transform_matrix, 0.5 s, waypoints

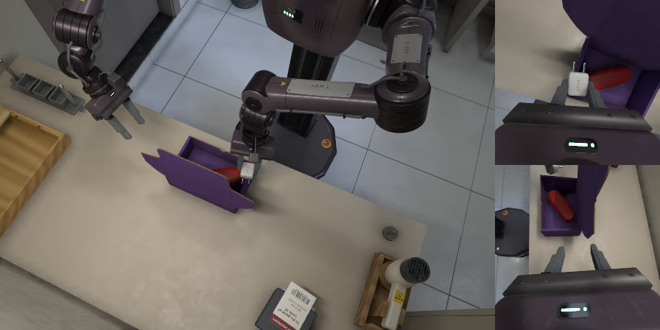R 576 -261 214, 11 59 -80, 97 11 21, 50. L 483 44 123, 28 6 -96, 36 -93 5, 36. Base. Camera 834 221 1048, -35 -18 -92, -51 86 3
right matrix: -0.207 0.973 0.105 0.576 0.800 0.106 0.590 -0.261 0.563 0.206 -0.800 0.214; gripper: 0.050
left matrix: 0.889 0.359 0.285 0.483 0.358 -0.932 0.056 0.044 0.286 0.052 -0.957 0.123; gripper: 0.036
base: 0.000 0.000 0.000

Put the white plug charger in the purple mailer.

right matrix: -0.207 0.973 0.105 0.576 0.801 0.106 0.590 -0.261 0.562 0.206 -0.801 0.215
left matrix: 0.953 -0.117 0.278 0.499 -0.094 -0.991 -0.093 -0.119 0.287 0.063 -0.956 0.105; gripper: 0.000
